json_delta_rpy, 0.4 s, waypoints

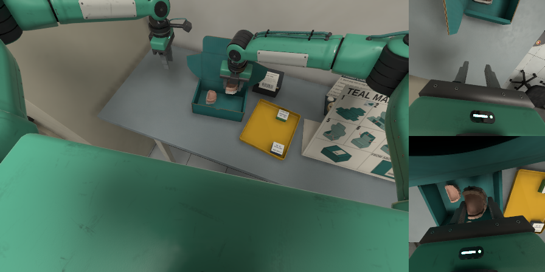R 646 6 128, 15 0 -99, 0 -100 0, 51. L 650 277 202, 0 0 -100, -100 -1 0, 40. Base. Camera 118 14 682, 44 10 -89, 21 -98 0

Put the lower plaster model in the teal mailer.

{"right": {"position": {"x": 6.2, "y": -0.4, "z": -48.6}, "rotation": {"roll": -0.1, "pitch": 0.0, "yaw": -0.1}, "grip": 0.43}, "left": {"position": {"x": 0.7, "y": 0.9, "z": -0.8}, "rotation": {"roll": 0.0, "pitch": 0.1, "yaw": 0.0}}}
